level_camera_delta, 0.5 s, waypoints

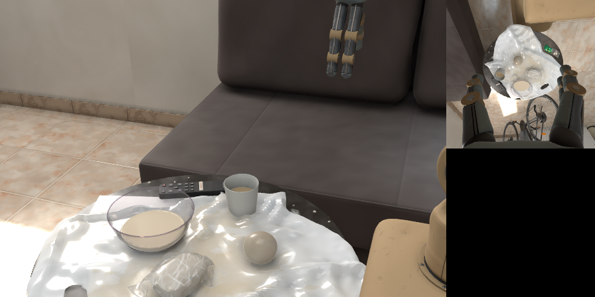R 166 246 729, -1 100 -1, -39 -2 -92, 106, tips 0 -63 122, 10 62 123, -10 62 123. Camera 1164, -2 47 88, 100 4 0

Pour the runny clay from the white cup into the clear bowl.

R440560530458565523500
